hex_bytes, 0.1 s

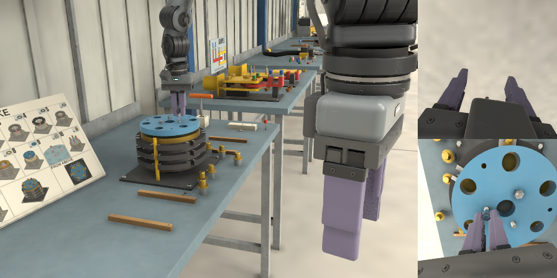R -105 321 1246, 0 100 0, -99 0 15, 12. L 124 191 321, 0 100 0, 56 0 83, 64. Base. Camera 523, -1 32 95, 100 3 0

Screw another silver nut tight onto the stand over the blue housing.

7FC800823800800800E9B80080080080080080051B800800800
